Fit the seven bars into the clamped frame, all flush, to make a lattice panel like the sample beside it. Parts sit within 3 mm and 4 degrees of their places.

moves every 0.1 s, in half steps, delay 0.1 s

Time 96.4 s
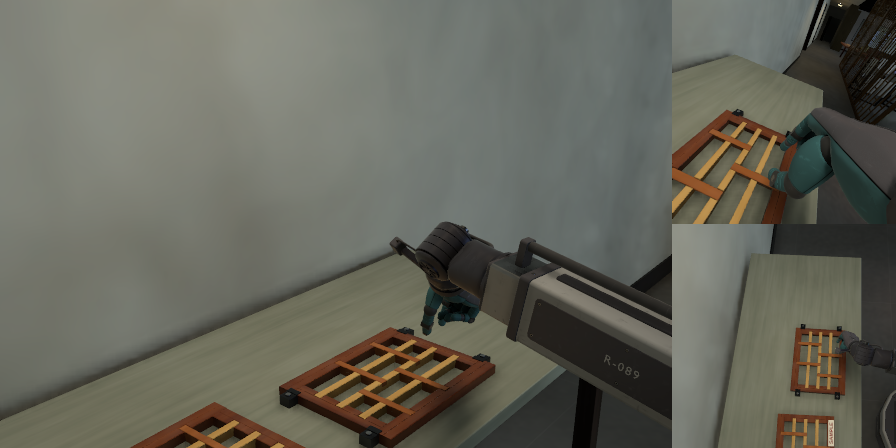C518 R540639544473593524567500574014t515525622i515570623m506537587r491532579l482532570e554599491

R499494502
hold
hold
hold
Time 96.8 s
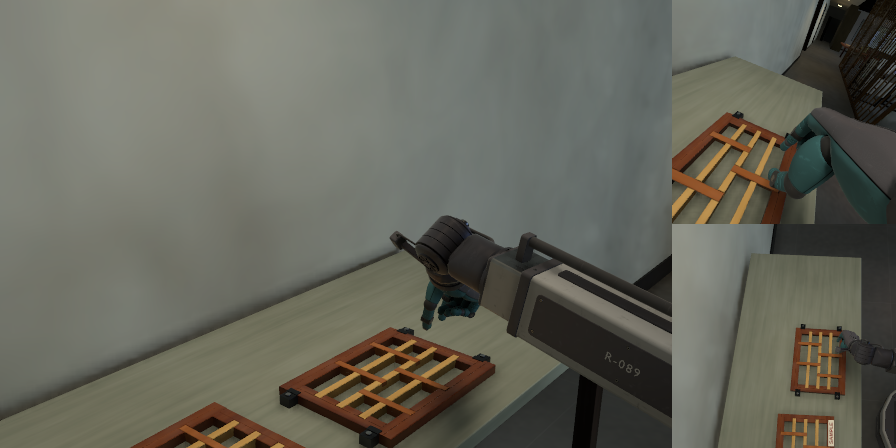C518 R540638544473593524567500574014t515525622i515570623m506537587r491532579l482532570e554597491

hold
hold
hold
hold
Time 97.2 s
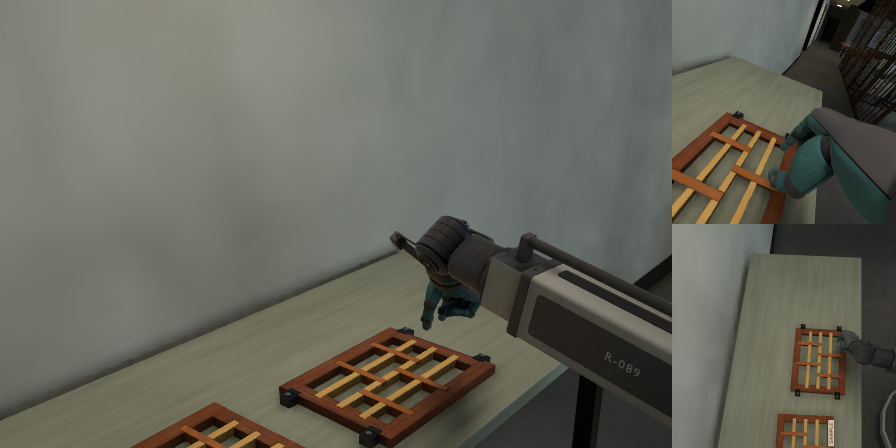C518 R540638544473593524567500574014t515525622i515570623m506537587r491532579l482532570e554597491

hold
hold
hold
hold
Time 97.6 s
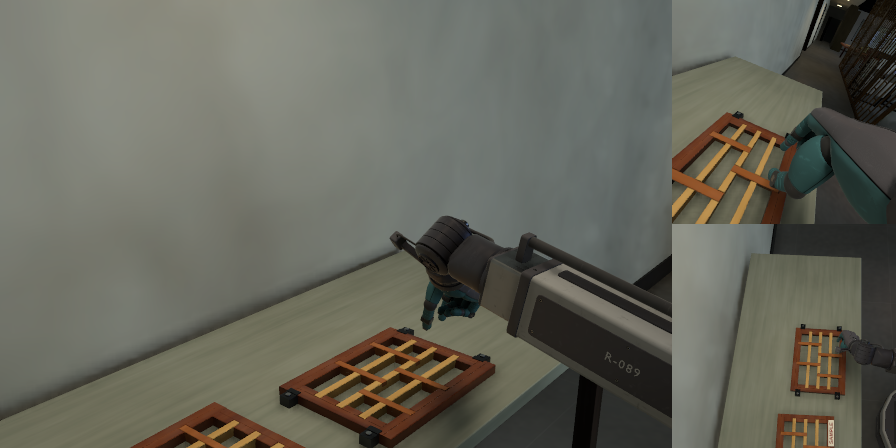C518 R540638544473593524567500574014t515525622i515570623m506537587r491532579l482532570e554597491

done
